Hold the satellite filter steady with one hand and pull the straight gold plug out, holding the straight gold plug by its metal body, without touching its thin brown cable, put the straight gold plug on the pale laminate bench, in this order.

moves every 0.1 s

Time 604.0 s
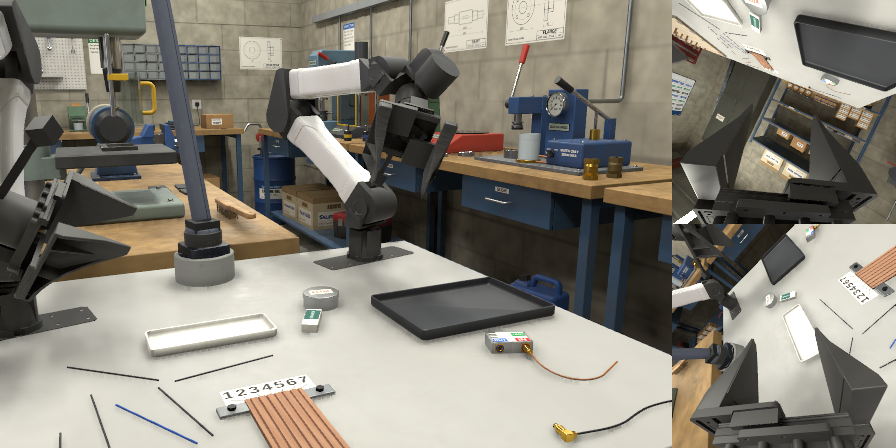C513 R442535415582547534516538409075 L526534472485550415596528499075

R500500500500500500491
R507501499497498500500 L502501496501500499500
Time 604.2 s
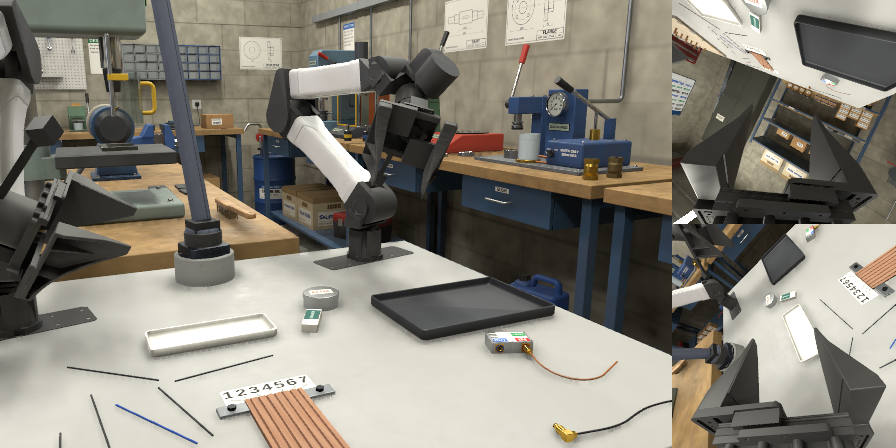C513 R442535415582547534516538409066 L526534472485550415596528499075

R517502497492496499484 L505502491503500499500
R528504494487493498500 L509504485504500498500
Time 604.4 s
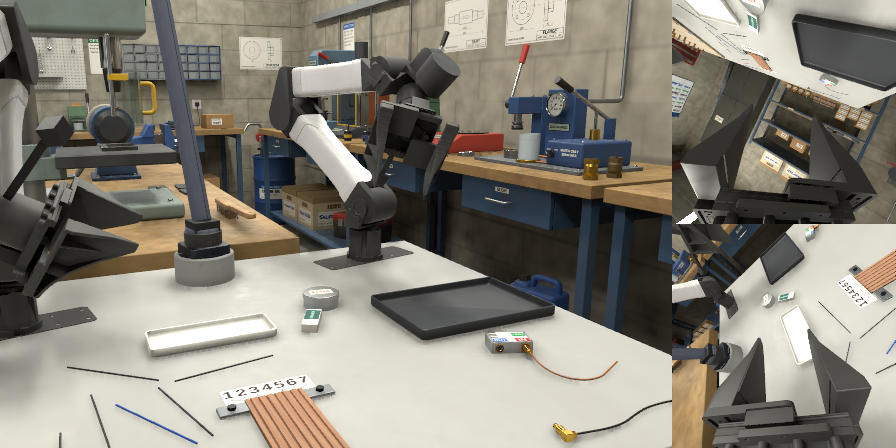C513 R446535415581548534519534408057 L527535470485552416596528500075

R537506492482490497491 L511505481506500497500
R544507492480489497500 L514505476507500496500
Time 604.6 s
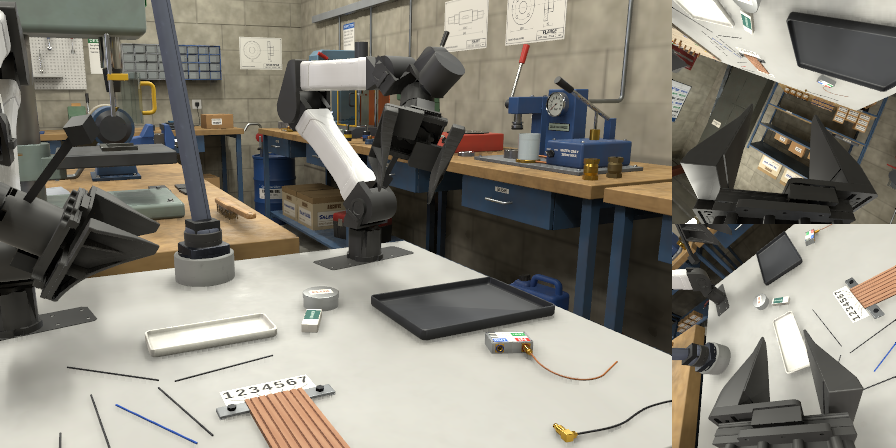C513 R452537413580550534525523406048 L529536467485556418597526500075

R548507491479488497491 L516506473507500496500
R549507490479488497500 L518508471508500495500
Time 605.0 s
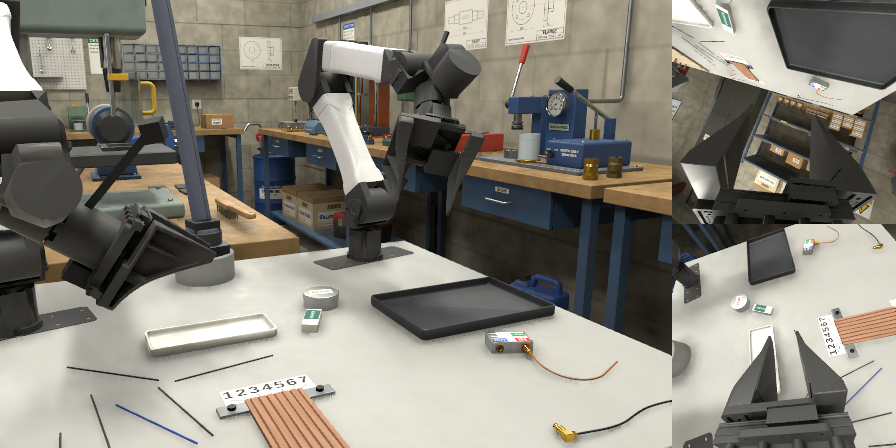C513 R469539410577555531538499408030 L534539458488564424598521502075

R546510489479487497491 L517510469508500495500
R546510489479487496500 L517510469508500495500
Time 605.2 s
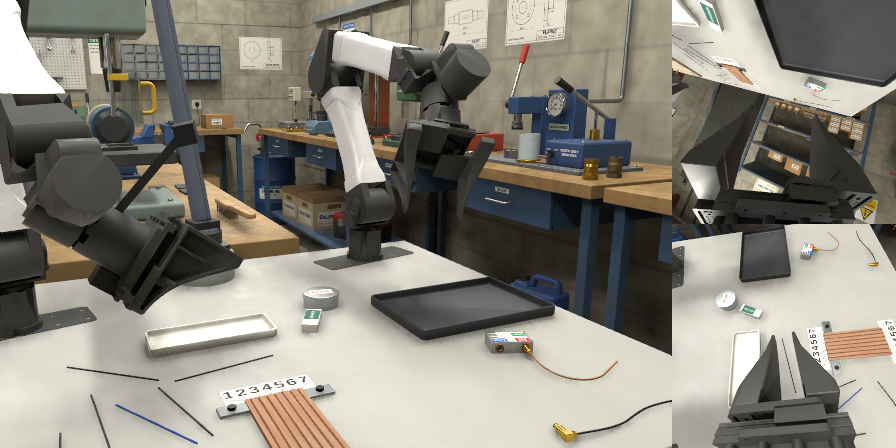C513 R477541408576557530545487411021 L537541453490568428598518503075

R546510490478488497500 L517511469509500495500
R546510490478488497500 L517512470509500496500
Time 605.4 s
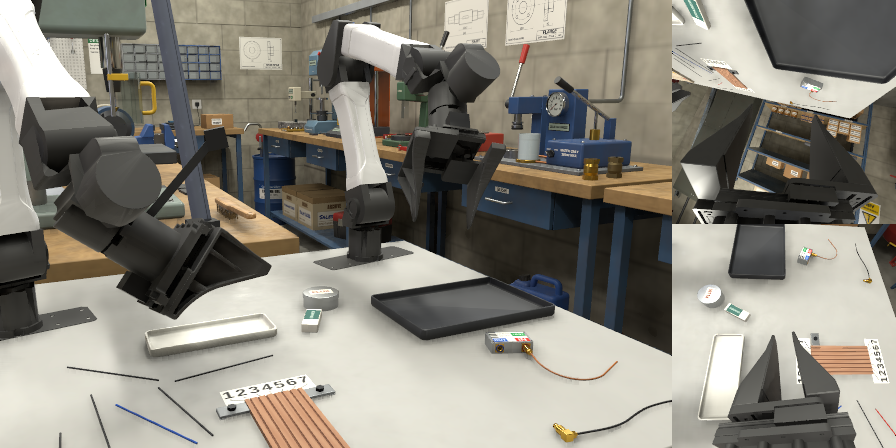C513 R484543406576559528550475417021 L540543448491572432599516504075

R547511490478488497500 L518512470509500496500
R548512489479487497500 L518512471508501495500
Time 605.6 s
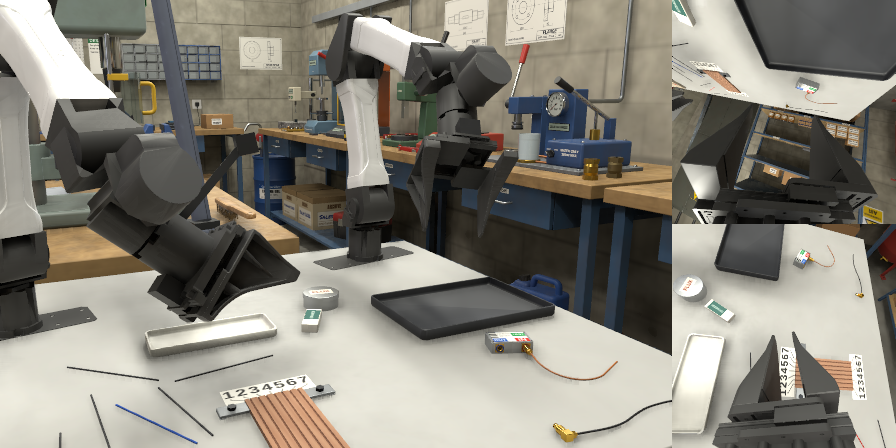C513 R492544404575561525555463425021 L543545443493576436599513505075

R547513489479488497500 L517513471508501495500
R547513490479488497500 L516514473508501495500
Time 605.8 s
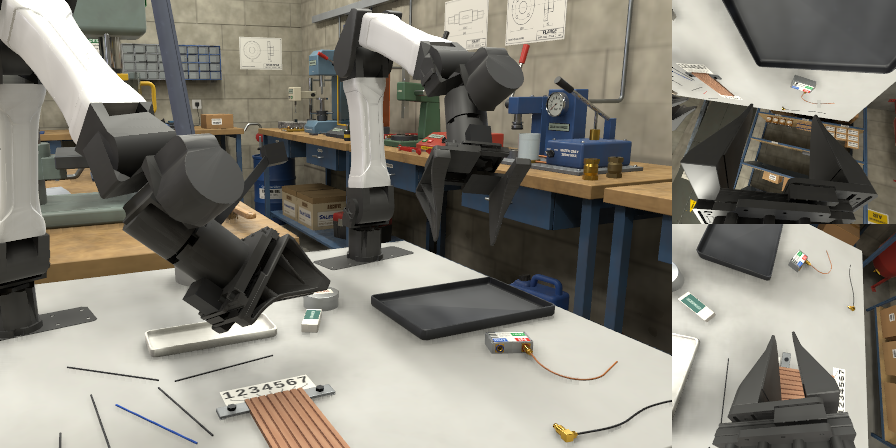C513 R500546402574563523559453434021 L546547438495579439599510505075

R546514491479488497500 L514514474508501496500
R546514491479488497500 L513514476508501496500
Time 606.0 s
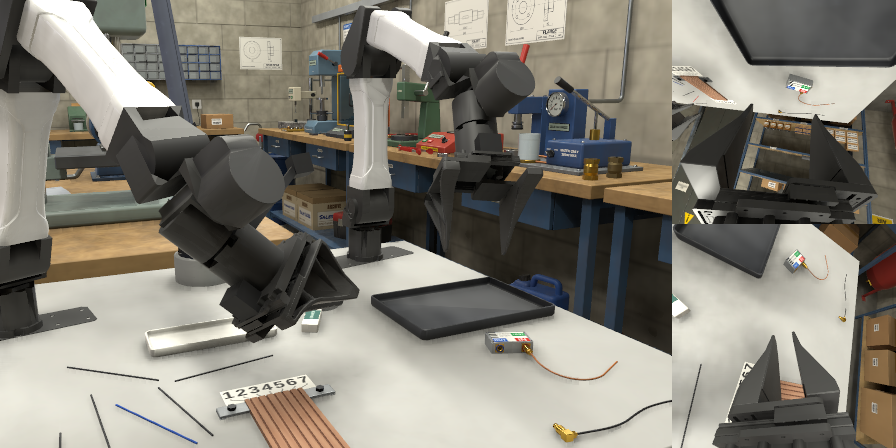C513 R508548400574564520563445445021 L548549434496582443600508505075

R546514491479488497500 L512513478508500497500
R547513492479488497500 L511513480507500497500
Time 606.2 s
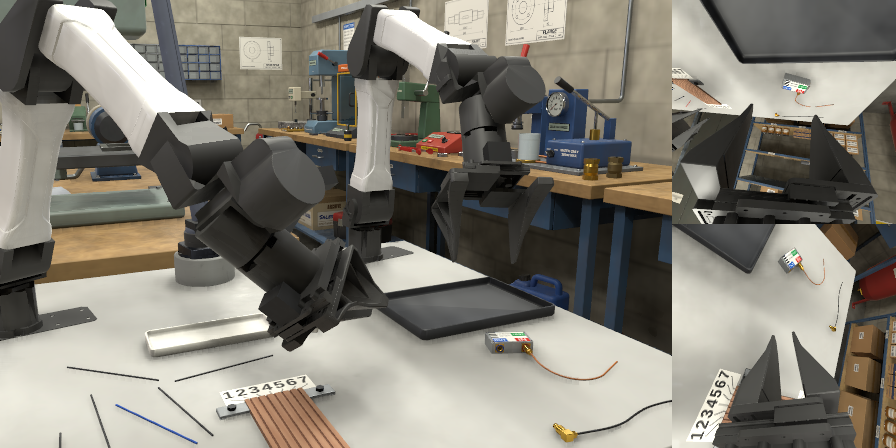C513 R514550399574565518564439454021 L550551431498584446600506505075

R547512495479488497500 L510513482507500497500
R545511496480488497500 L508512484506501497500
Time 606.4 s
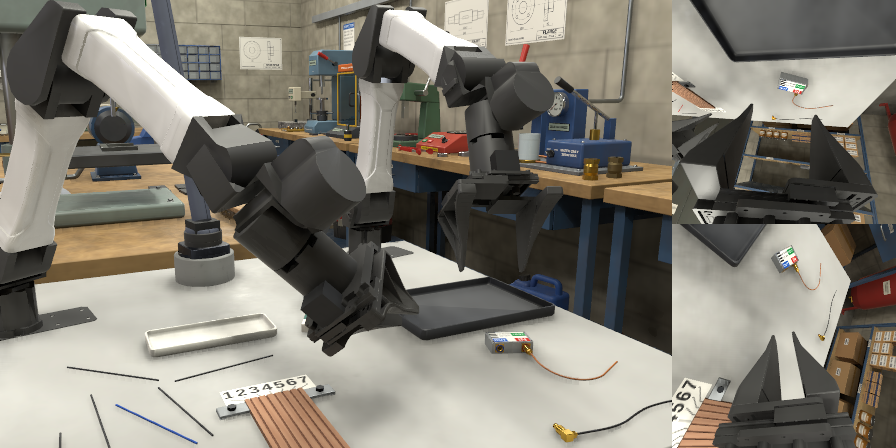C513 R524552398575565514566431470021 L552553427499587450600504505075

R542511497481489498500 L507511486505501497500
R537510498484490498500 L507510488504501498500
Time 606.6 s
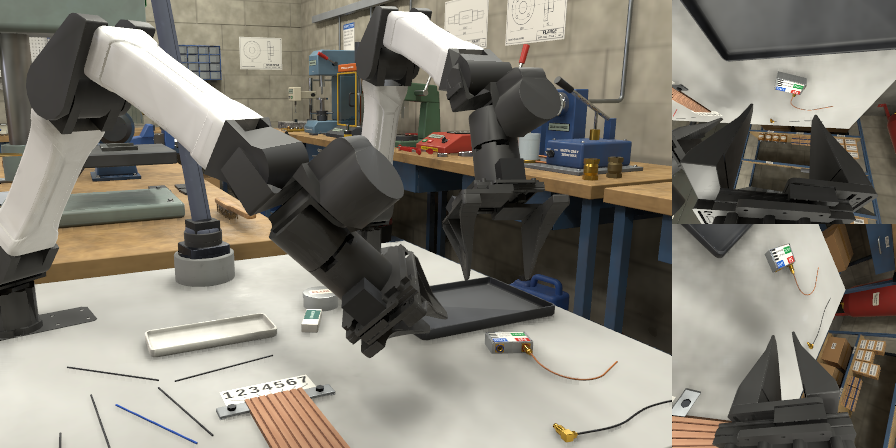C513 R531554397575565512566427482021 L553555425501588452600502505075

R533509500486492499500 L506509490504500498500
R526508501489494499500 L504508491
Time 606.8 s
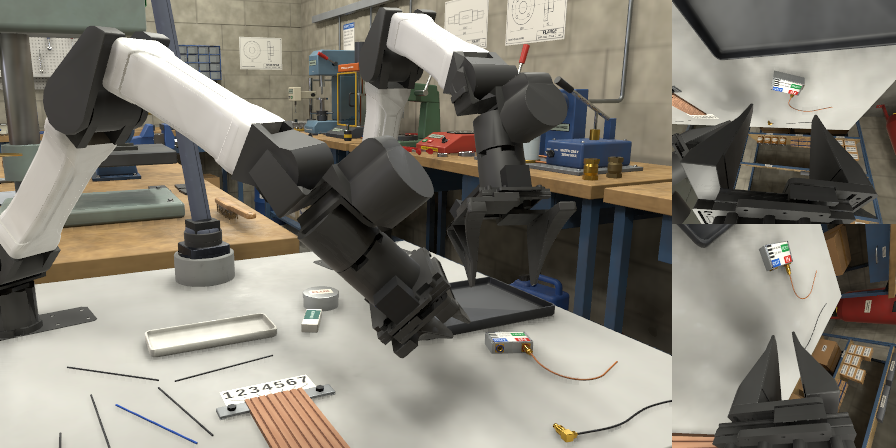C513 R537555397575565510566425492021 L554557423501589454600501505075

R520506501491495500500 L503506493503500499500
R513505501
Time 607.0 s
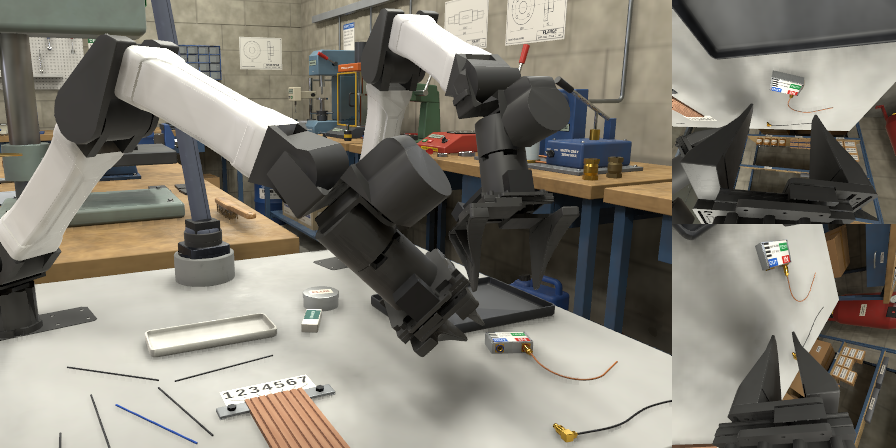C513 R540555397575565508565424497021 L555557422502589455600501505075

R507503501497498500500
L500501499
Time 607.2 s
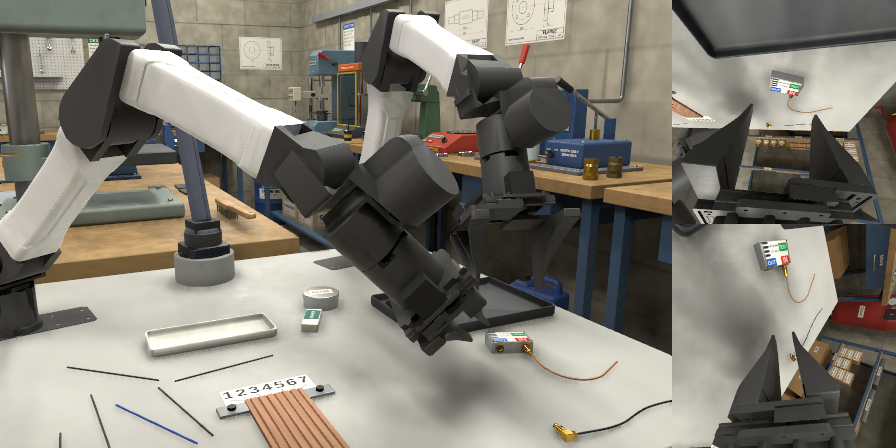C513 R541555397576565508565424499021 L555558422502590455600501505075

hold
hold
L500508499501501500500
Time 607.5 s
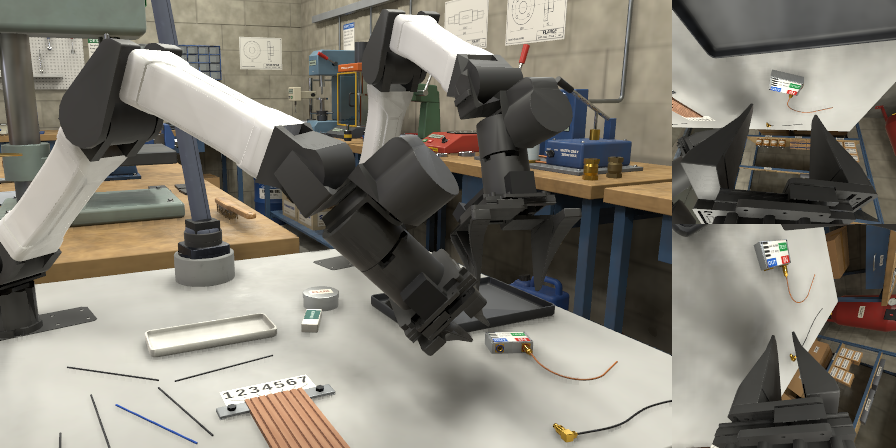C513 R541555397576565508565424499021 L555558422502589455600501505075

L501520497502502500500
L500529495502503500500
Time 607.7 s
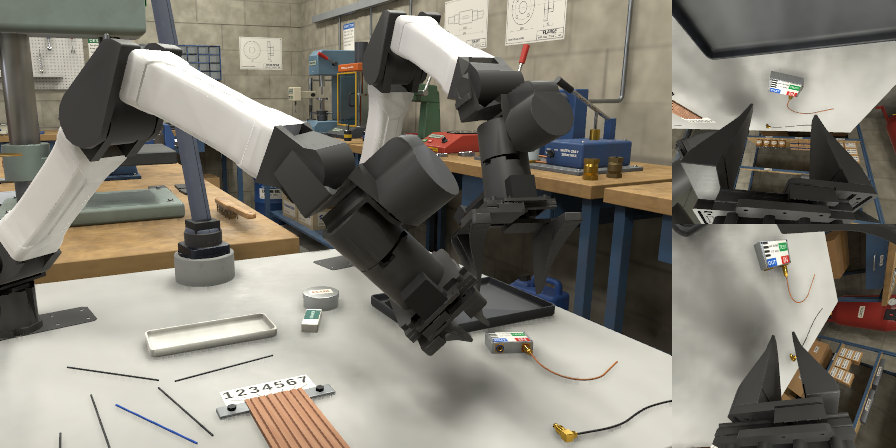C513 R541555397576565508565424499021 L555560421501590456600500504075

L500534497503503501500
L499532497
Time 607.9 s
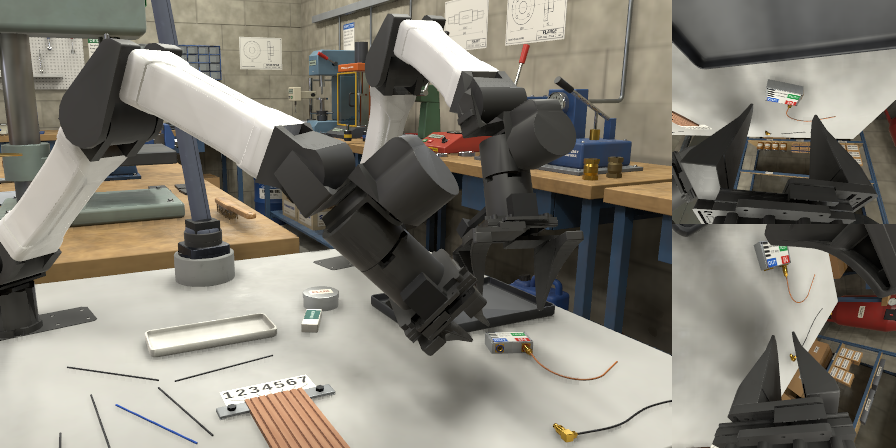C513 R541555397576565508565424499021 L556565421501590457600501503075

L498528497
L499522498
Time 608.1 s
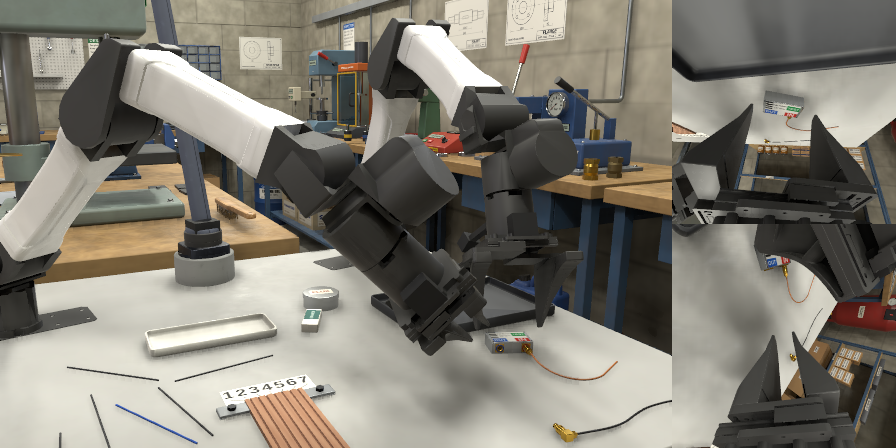C513 R541555397576565508565424499021 L556570420500591458600501502075

L499517498
L499512499
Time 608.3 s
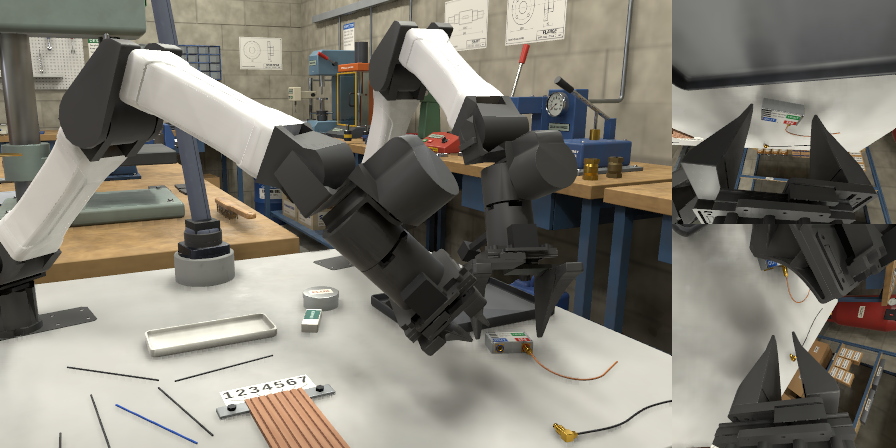C513 R541555397576565508565424499021 L556573420500591458600501502075

hold
hold
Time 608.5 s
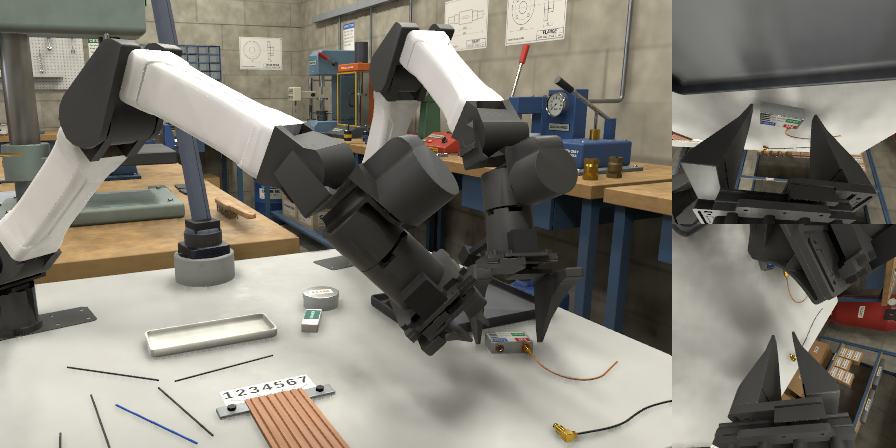C513 R541555397576565508565424499021 L556574420500591458600501502075

hold
L498501500500501500483
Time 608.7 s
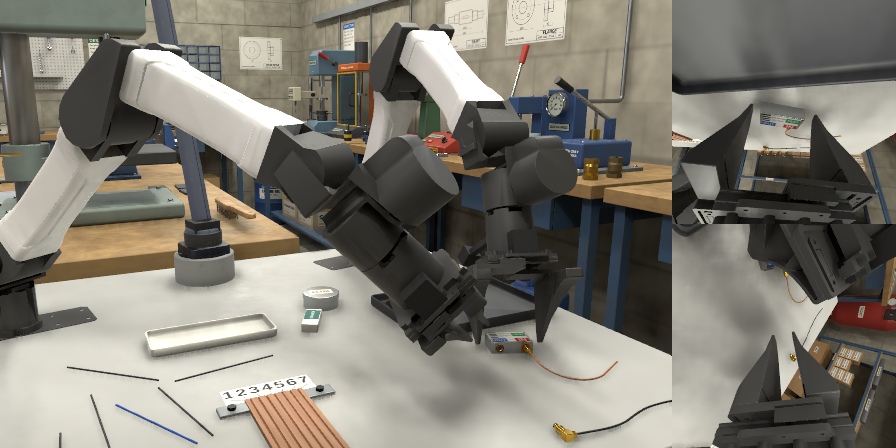C513 R541555397576565508565424499021 L556573420500591458600501502075

L497499501500500500460
L497498501500500500460
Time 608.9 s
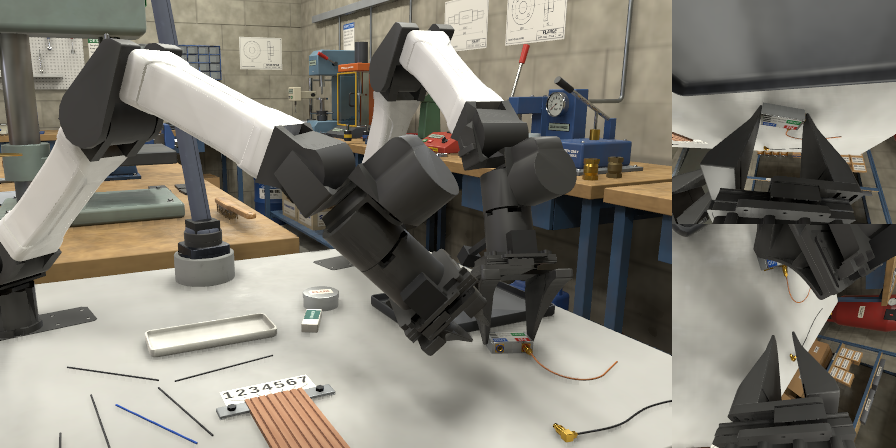C513 R541555397576565508565424499021 L555574420500591458600501502051

L498498501500500500460
L499498500500500500490
L499497500499501500490
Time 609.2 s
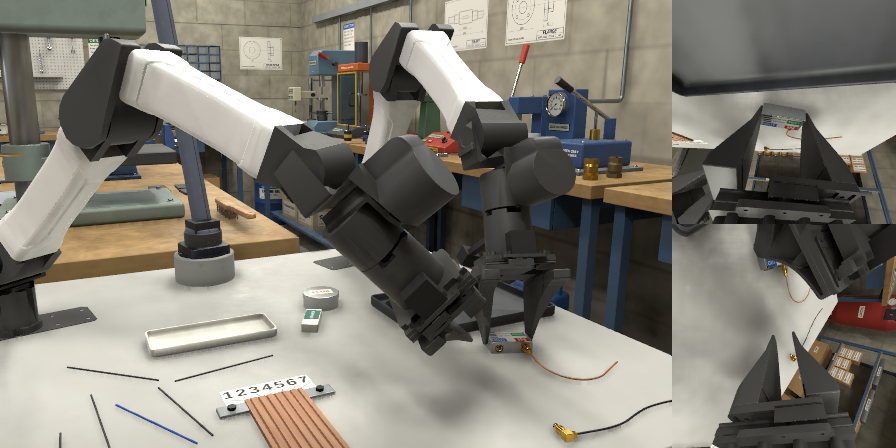C513 R541555397576565508565424499021 L555574420500591458600501502051

L500494500497504500490
L499491500494508501500
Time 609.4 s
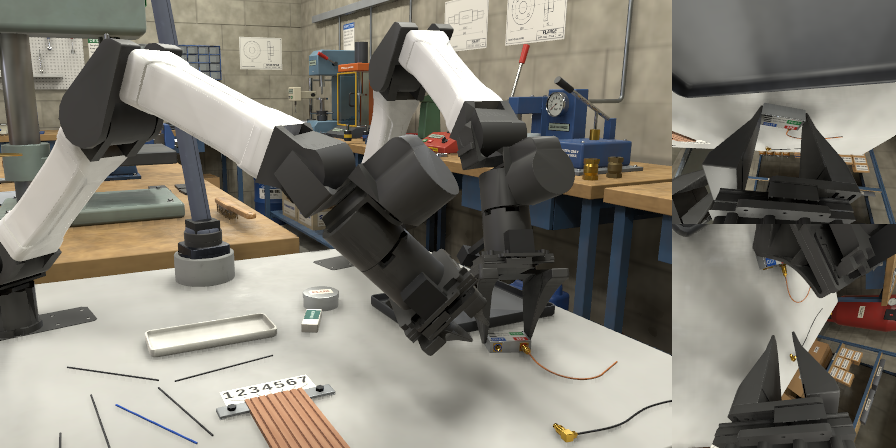C513 R541555397576565508565424499021 L555573420499590457600501500051

L500490499490512502500
L502492499488514502500
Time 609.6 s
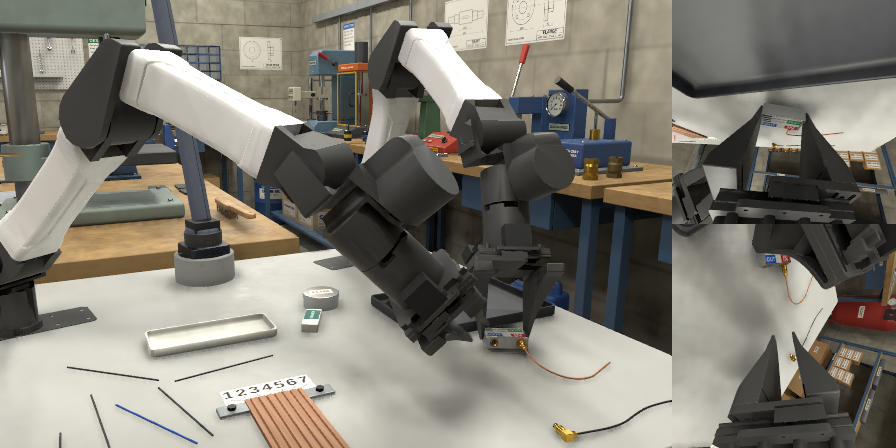C513 R541555397576565508565424499021 L555572420494588453600503492051

L503494499487515502500
R501504501 L502496498488515501500
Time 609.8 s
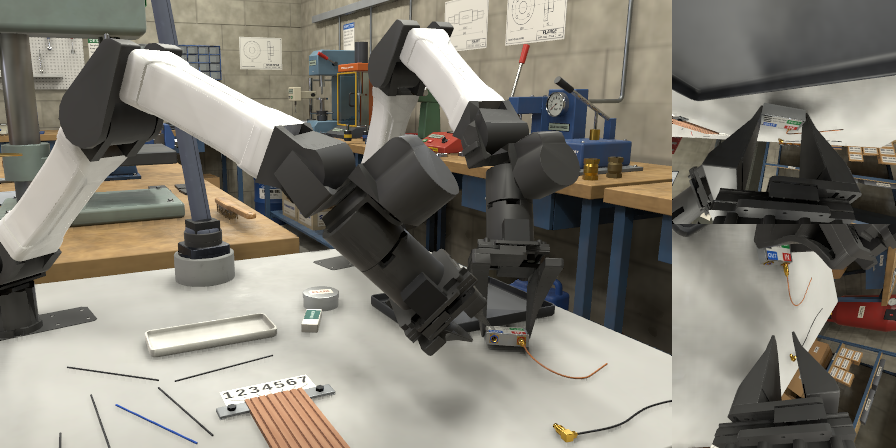C513 R541555397576565508565424499021 L555572421488584448599503483051

R504506504 L502497498489513501500
R507508507 L501498498490511501500
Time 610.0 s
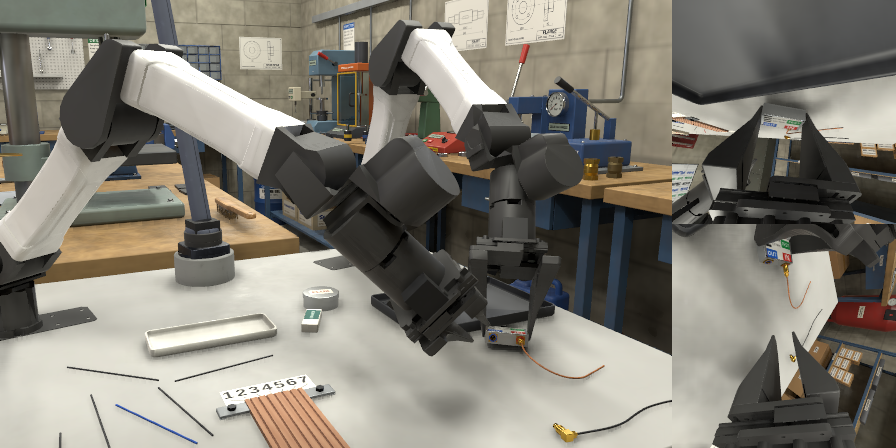C513 R542556398576565508565424499021 L556572420484581444597503475051

R509510509 L502500499492509501500
R509509509 L501502499494507501500
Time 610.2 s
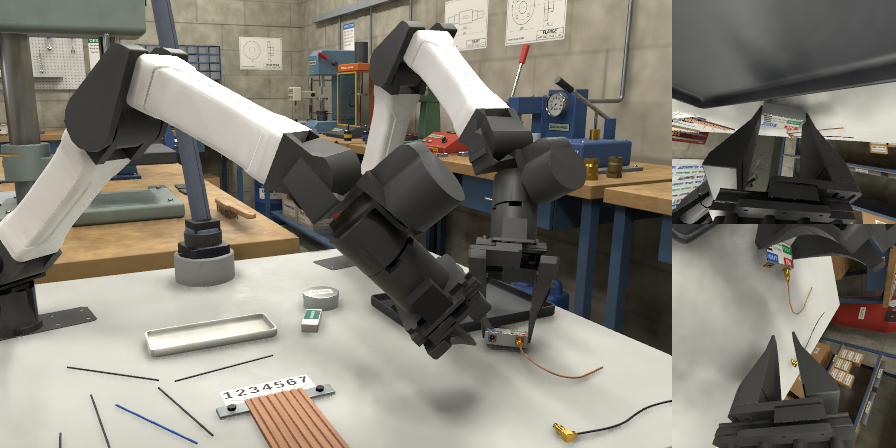C513 R543558399575565509566425499021 L556573421480579442595503470051

R508507508 L500505504499504501500
R507506507 L498512511504501501500
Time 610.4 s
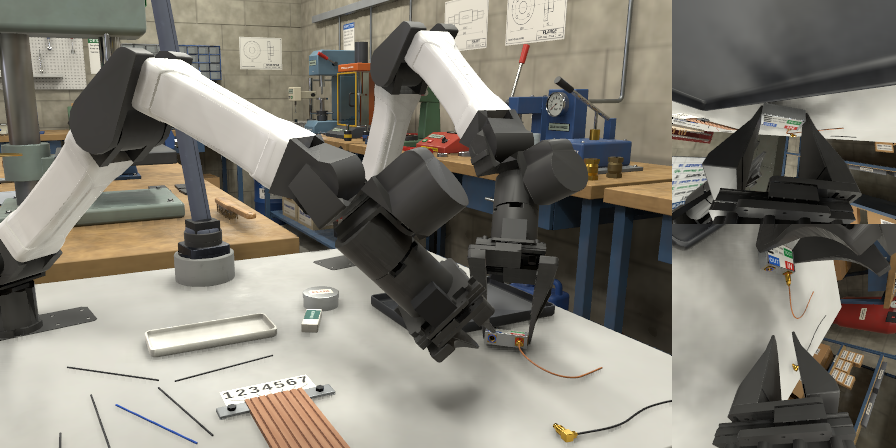C513 R544559401575566509566425499021 L556573421479579442595502468051

R507504506 L495521520509500503500
R506503505 L493529528514499504500
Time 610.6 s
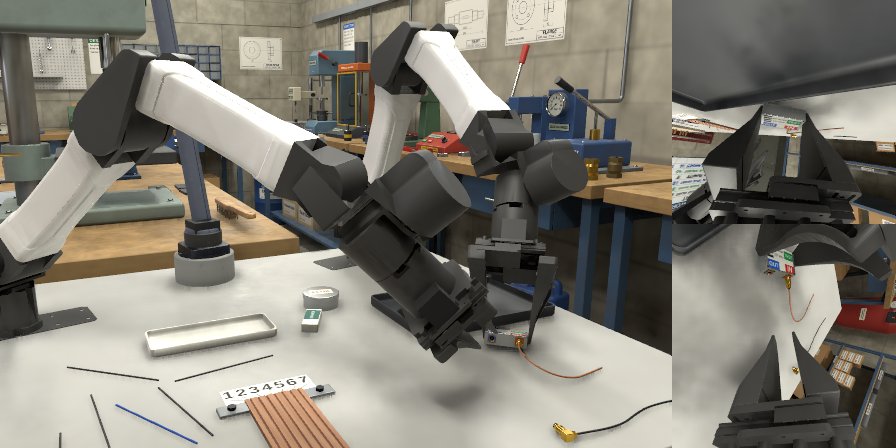C513 R545559402575565508566425499021 L556573421479579442595502468051

R504503503500500500500 L492531529515498504500
hold
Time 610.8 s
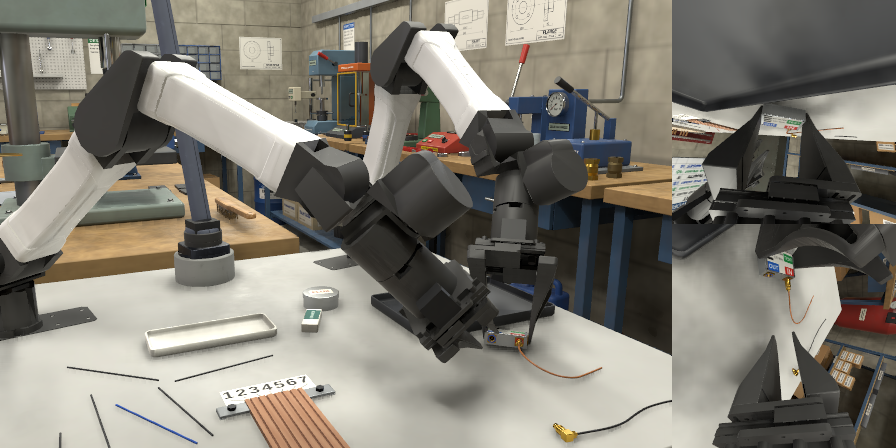C513 R545560402575565509566425499021 L556574421479579443595502468051

hold
hold
R509501512500500496500 L492530529
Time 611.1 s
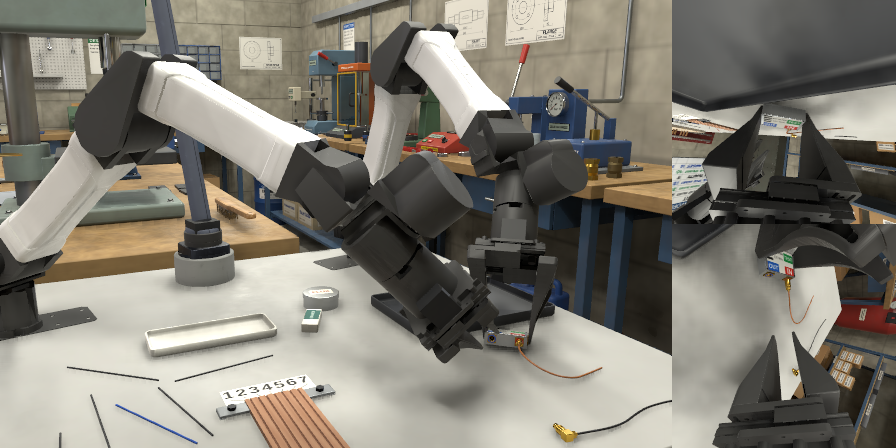C513 R545559402575565509566425499021 L556574421479579443595502468051

R516501522500500491500
R521507528500499488500
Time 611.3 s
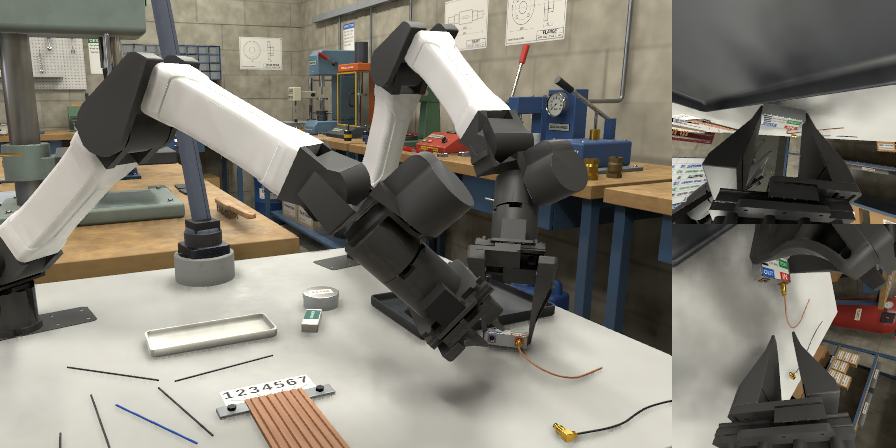C513 R548559405578562508562421499021 L556573421479579443595502468051

R523512527500499488500
R523512521500500491500
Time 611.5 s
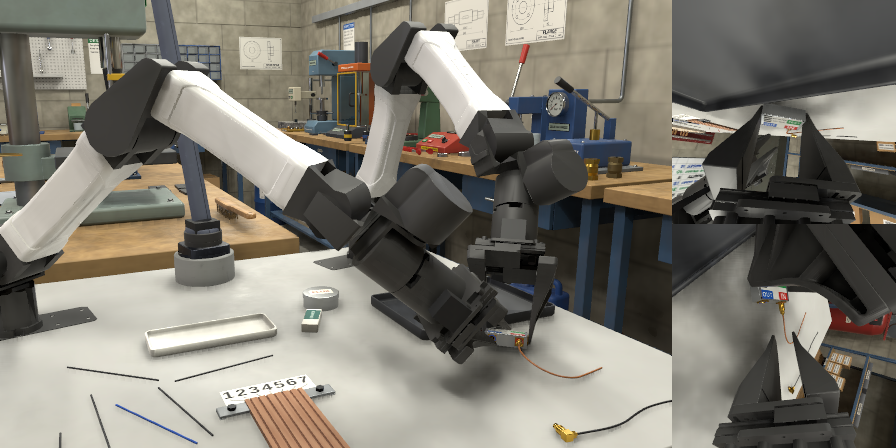C513 R551561410582556509557417500021 L556574421479579443595502468051

R521514515
R515515510
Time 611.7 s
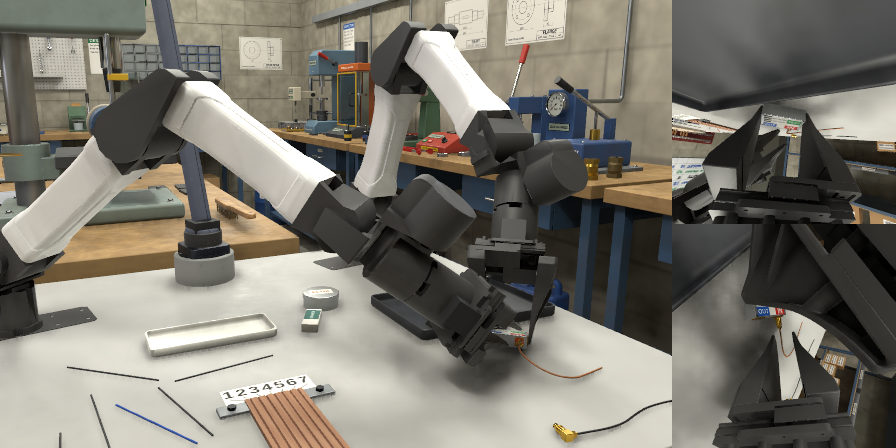C513 R555563413585553509553415499021 L556574421479579443595502468051

R511513507
R506509504
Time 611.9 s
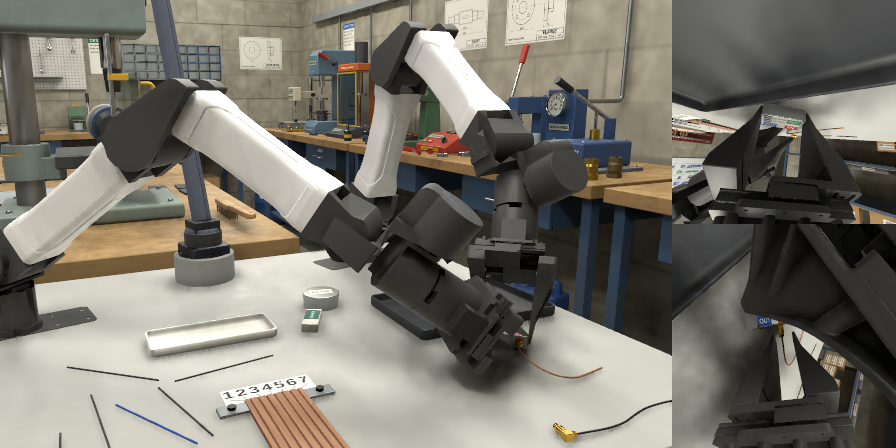C513 R557565414585553509553415499021 L556574421479579443595502468051

R504505503
hold
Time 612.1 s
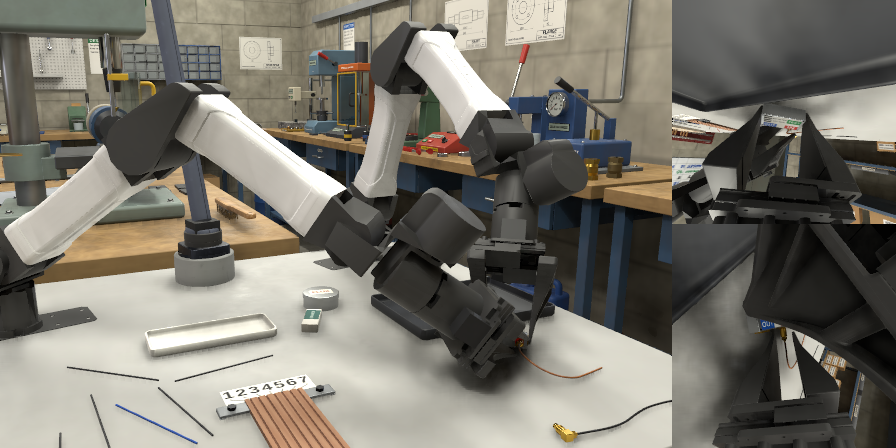C513 R558566414584553509553415499021 L556574421479579443595502468051

hold
R501499502
R501499504500500499491
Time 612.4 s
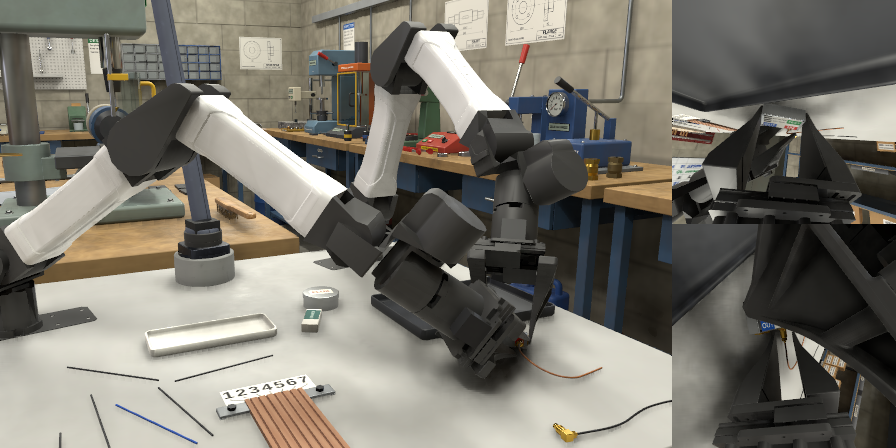C513 R558566415584553509553415499021 L556574421479579443595502468051

R501499503
hold
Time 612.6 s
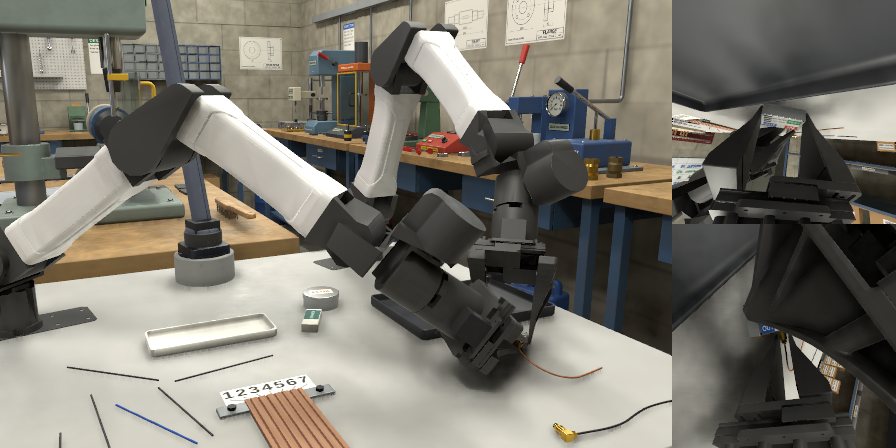C513 R558566415585552509552415500012 L556574421479579443595502468051

hold
R500499502500500500494
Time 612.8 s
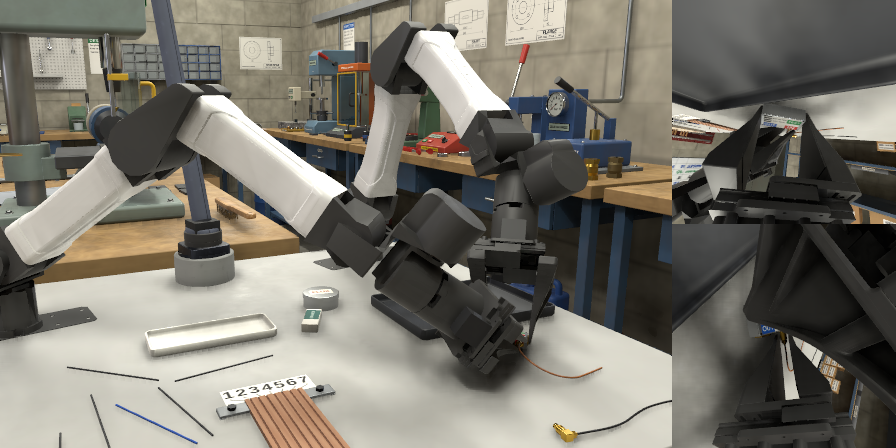C513 R558566415585552509553415499012 L556574421479579443595502468051

hold
hold
hold
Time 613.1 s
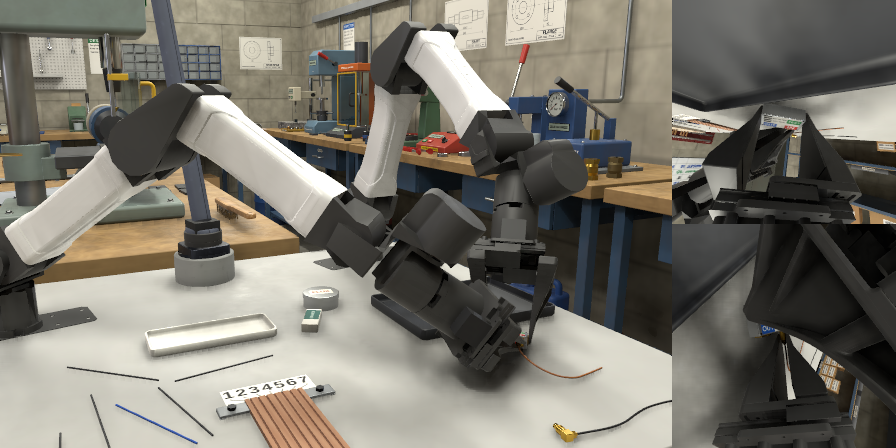C513 R558566415585552509553415500007 L556574421479579443595502468051

R500499499500501500497 L492531530
R500497490498504499500 L492533535517497505500
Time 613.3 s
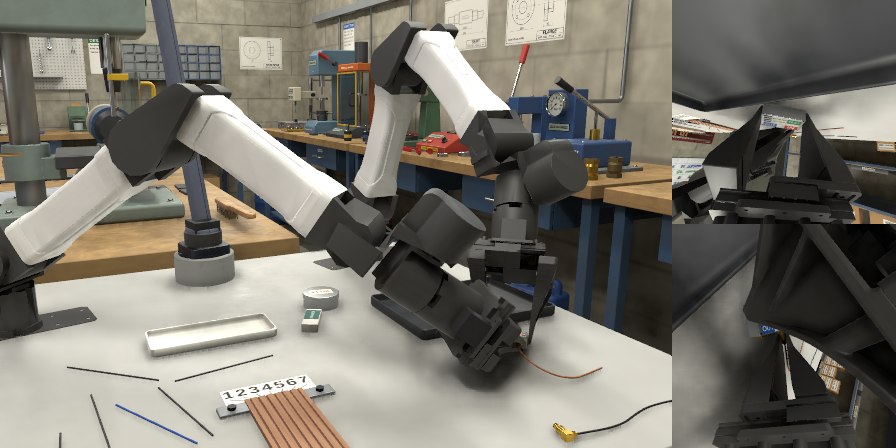C513 R558566414585552508553415499006 L556574421479579443595502468051

R501495481496507499500 L491534541519496505500
R502493472495510498500 L491536545521496505500
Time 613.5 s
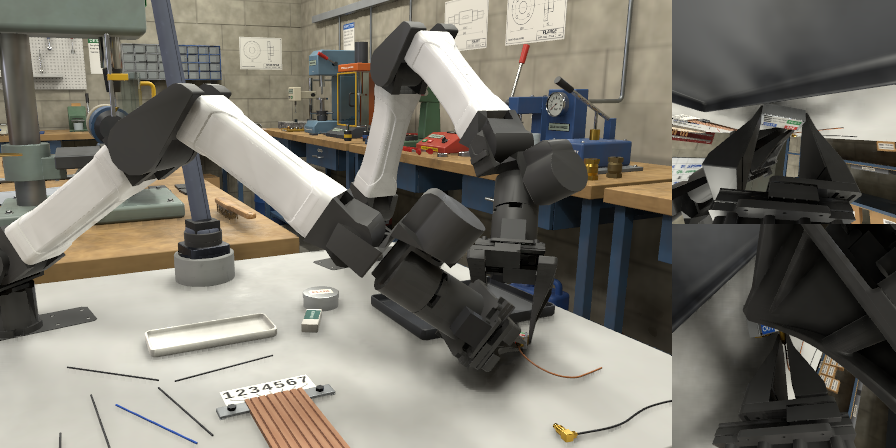C513 R558566414585552507552415499006 L556574422479579443595502468051

R503491462494512498500 L491537549522495505500
R503489453493515497500 L491538552524495506500
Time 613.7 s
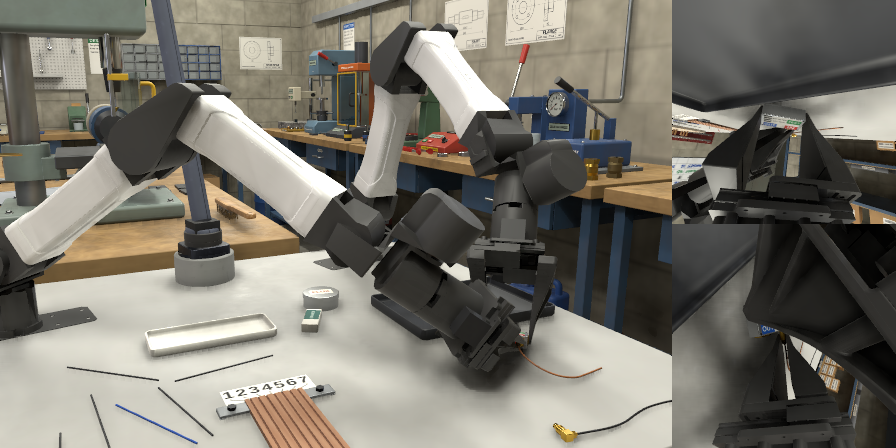C513 R558566413585552507552415499006 L556574422479579443595502468051

R503486444491518496500 L491539555525495506500
R504485436490521496500 L491540558527494506500
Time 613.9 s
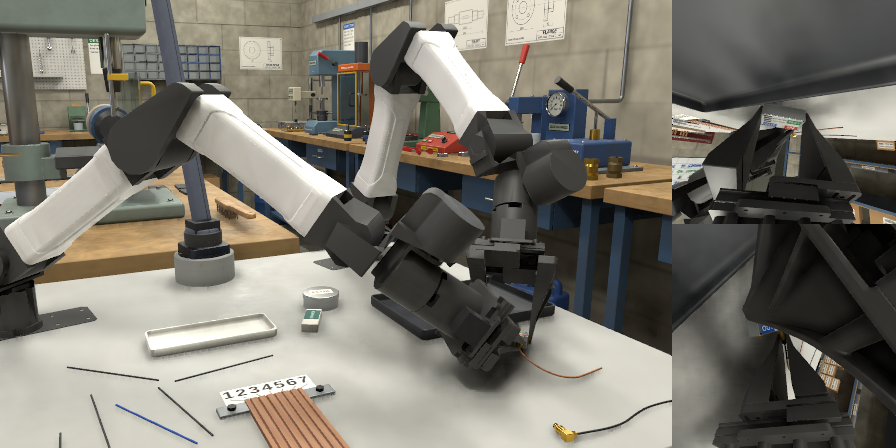C513 R558566413585552506553415499006 L556574422479579443595502468051

R504483430489523495500 L491540560
R504483429 L490540560528494506500
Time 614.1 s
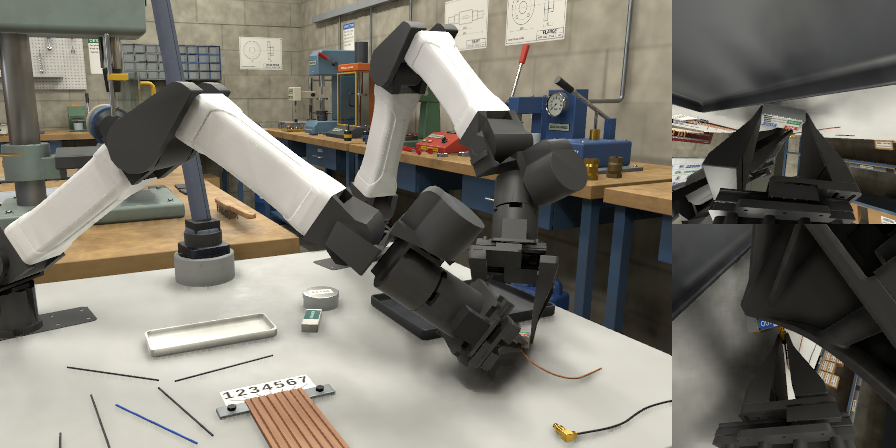C513 R558565409586552500552414499006 L557574423481580443595502470051

L488540560
hold
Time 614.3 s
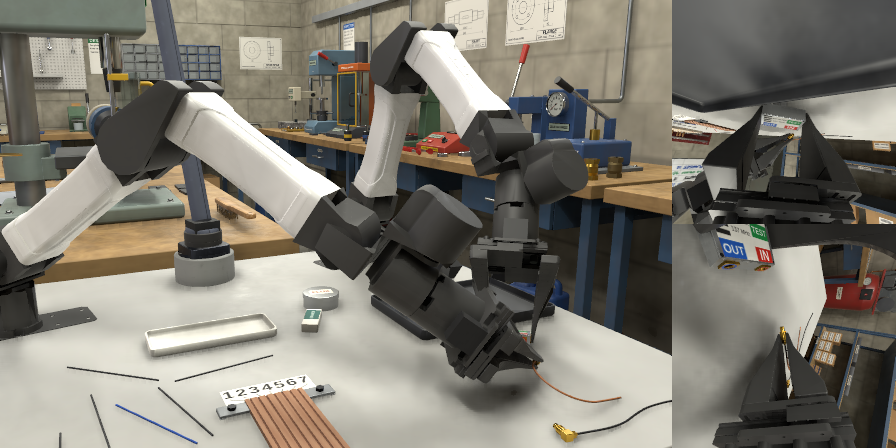C513 R557564396585551488551414496006 L557574423481580443595502470051

hold
R506488498497502497500
